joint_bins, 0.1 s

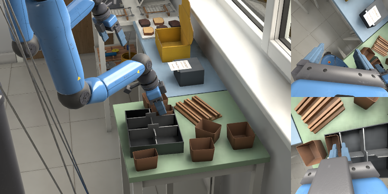R joints -27 2 86 -11 -73 47, 484 -56 853, 33 -3 -94, -31 -95 -7, 16. L joints 12 -7 125 0 -97 -166, 439 291 1006, 34 7 -94, 42 -90 8, 94. Torso joints 803. Base. Camera -137 -1320 1816, 34 77 -54, 91 -42 -3

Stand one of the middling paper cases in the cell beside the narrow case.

134 129 130 129 126 123 43 128 128 128 128 128 128 255 128 128 128 128
